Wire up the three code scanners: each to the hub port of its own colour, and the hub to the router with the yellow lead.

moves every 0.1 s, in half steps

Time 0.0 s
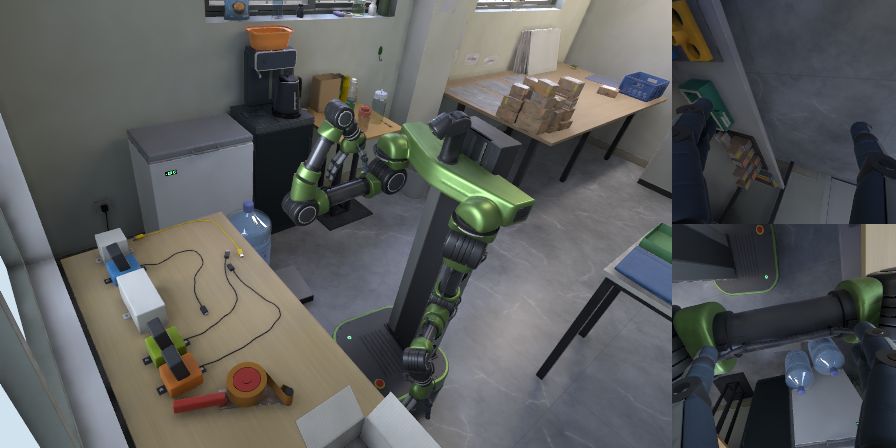C537 R539688569500600500413500451126t500425646i512574647m488574647e501713546 L613837431487588454585534540126t500575645i512426647m488426647e645791526

R502500501
R502496501 L502496501
R502488501e500490500 L502488501e500490500
R501476502e499478502 L502476501e500478500
R501464502e499466502 L501464502e500462500
R501452502e499454502 L501452502e500452500
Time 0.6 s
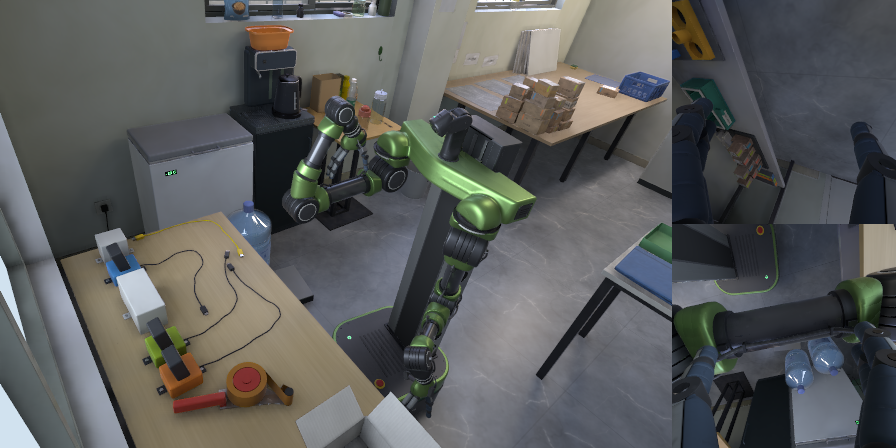C537 R539684569500600500413500451126t500425646i512574647m488574647e501711546 L613833431488588454585533540126t500575645i512426647m488426647e645789526

R501440502e500440500 L499438502e501446498
R502430501e498432499 L500430500e499444498
R502432501e500432500 L500430500e499442498
R502436501e500436500 L502436501e499442498
R503440503e500440500 L502438501e500442500
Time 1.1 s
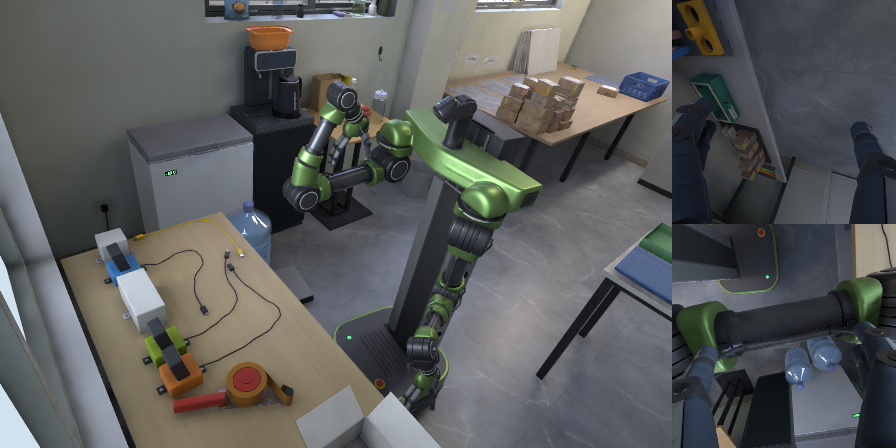C537 R539672569500600500413500451126t500425646i512574647m488574647e501699545 L613821431488588454585533540126t500575645i512426647m488426647e645778526

R501440502e500440500 L502440501e500442500
R501440502e500442500 L502442501e500442500
R502440501e500442500 L502440501e500442500
R502442501e500444500 L500442500e500442500
R504440501e500442500 L500440500e501442498
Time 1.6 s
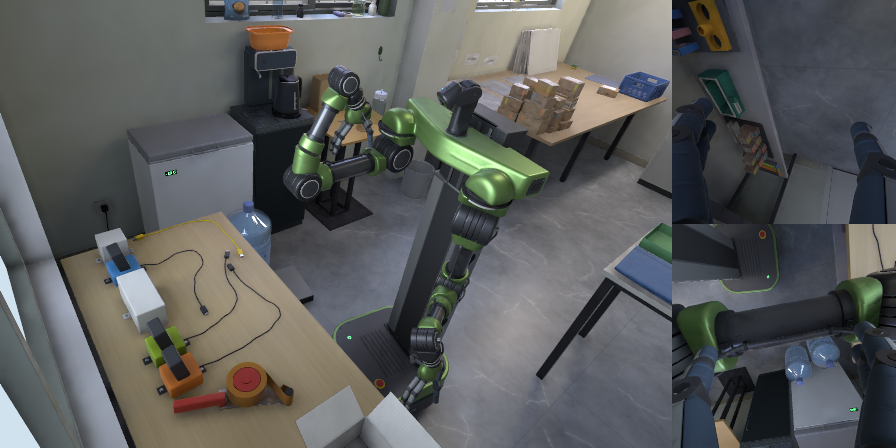C537 R539661569500600500413500451126t500425646i512574647m488574647e500687545 L613810431488588454585533540126t500575645i512426647m488426647e645767526

R503442503e500444500 L500442500e501442498
R503440503e500442500 L501440502e500442500
R501444502e500446500 L501444502e500442500
R501442502e500444500 L501442502e500442500
R502444501e500446500 L502442501e500442500
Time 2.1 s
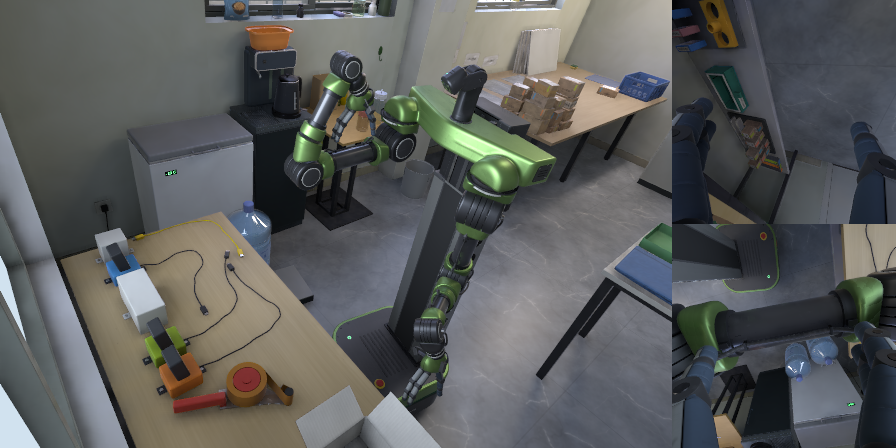C537 R539650569500600500413500451126t500425646i512574647m488574647e501676545 L613799431488588454585533540126t500575645i512426647m488426647e645756526

R502440501e500442500 L500440500e501442498
R502440501e500442500 L502440501e501442498
R501442502e500444500 L500442500e501442498
R501442502e500444500 L502442501e500442500
R501442502e500444500 L502442501e500442500
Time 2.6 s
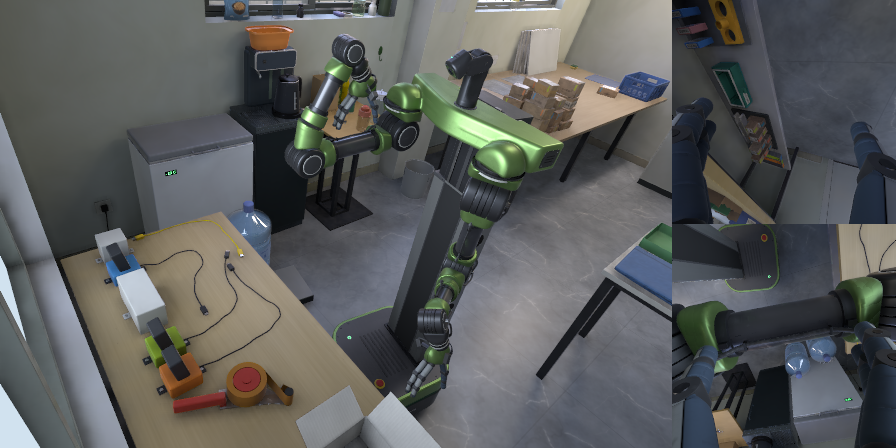C537 R539639569500600500413500451126t500425646i512574647m488574647e501665545 L613788431488588454585533540126t500575645i512426647m488426647e645745526

R501446502e500448500 L502446501e500442500
R504456501e502458501 L502456501e500442500
R504470501 L501468502e500456500
hold
R501492502
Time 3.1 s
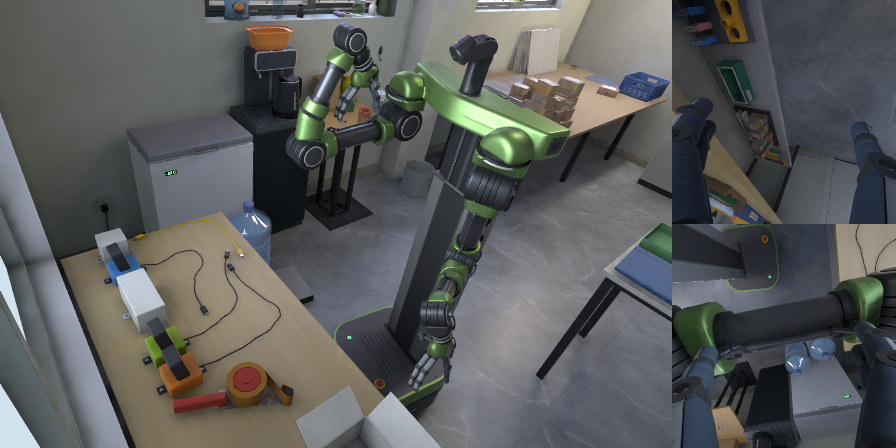C537 R539632569500600500413500451126t500425646i512574647m488574647e501658545 L613781431488588454585533541126t500575645i512426647m488426647e645735526

hold
hold
hold
R504504501508498486500t500501500i500499500m500499500 L513488489498498499500t500498500i500502500m500502500
R506510500519496468500t500510500i500490500m500490500 L525478478498494499500t500490500i500510500m500510500
R507518496531494446500t500512500i500488500m500488500 L538466465496492499500t500488500i500512500m500512500
